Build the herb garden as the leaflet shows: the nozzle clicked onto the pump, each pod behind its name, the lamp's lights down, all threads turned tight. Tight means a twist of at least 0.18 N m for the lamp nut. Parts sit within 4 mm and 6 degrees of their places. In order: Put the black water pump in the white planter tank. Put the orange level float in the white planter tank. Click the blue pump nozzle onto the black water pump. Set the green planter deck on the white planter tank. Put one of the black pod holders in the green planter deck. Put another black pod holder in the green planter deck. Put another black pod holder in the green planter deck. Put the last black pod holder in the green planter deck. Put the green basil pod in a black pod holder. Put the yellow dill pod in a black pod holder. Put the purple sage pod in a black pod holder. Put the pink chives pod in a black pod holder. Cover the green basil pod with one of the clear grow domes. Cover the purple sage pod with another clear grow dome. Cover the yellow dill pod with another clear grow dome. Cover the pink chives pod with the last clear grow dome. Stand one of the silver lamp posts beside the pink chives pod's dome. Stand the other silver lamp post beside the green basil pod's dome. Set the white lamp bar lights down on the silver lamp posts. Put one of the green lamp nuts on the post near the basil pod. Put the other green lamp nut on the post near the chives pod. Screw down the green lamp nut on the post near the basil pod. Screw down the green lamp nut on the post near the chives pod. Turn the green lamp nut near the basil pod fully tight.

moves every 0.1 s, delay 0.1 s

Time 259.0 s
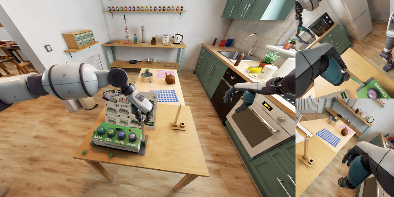C541 R618593344500600499493501600052t521521654i534594655m509594655e674543217 L497608332501600501407501536002t522458653i524428654m509444578e366550311

L501493499500500501500
L504492496502500502500
L506495491505500503500
L508500488506500504500
L509501487507500505500
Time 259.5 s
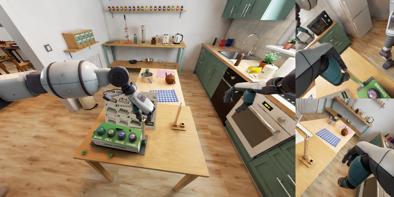C541 R618593344500600499493501600052t521521654i534594655m509594655e674543216 L498605329498600505407496536002t522458653i524428654m509444578e368548311

L509501487507500505500
L508502488507500505500e511489510
L508502488506500505500
L508501487506500504500
L507501488506500504500
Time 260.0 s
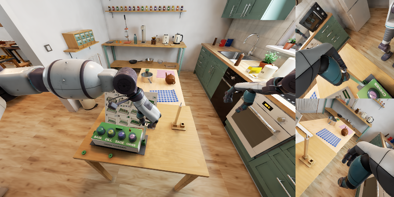C541 R618593344500600499493501600052t521521654i534594655m509594655e674543216 L503606323489598517408483534002t523458653i524428654m509444578e373543316

L506501491506500503500
L504500495
L501500498
hold
hold
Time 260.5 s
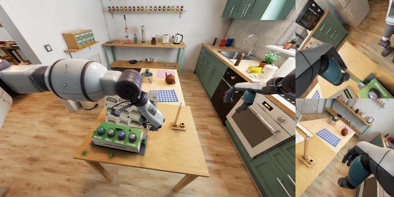C541 R618593344500600499493501600052t521521654i534594655m509594655e674543216 L505606320486596524408478533002t523458653i524428654m509444578e377541320

L500500500500499500500
L501501500500497500500
L501501499500496499500
L500501499501495499500
L499500500501495499500
